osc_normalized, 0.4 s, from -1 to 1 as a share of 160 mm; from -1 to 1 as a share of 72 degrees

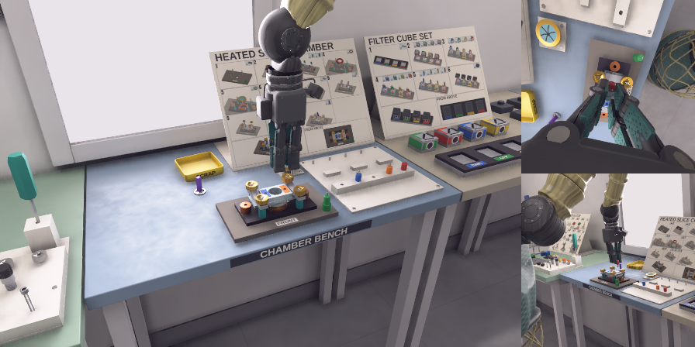R 585 -308 109, 0 -1 -100, -72 70 0, 12. Base. Camera 298 285 440, 44 -76 -48, -87 -49 -2

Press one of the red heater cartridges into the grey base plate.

[0.287, 0.403, -0.039, 0.000, -0.003, 0.048, 0.99, 0.000, 0.000, 0.000]
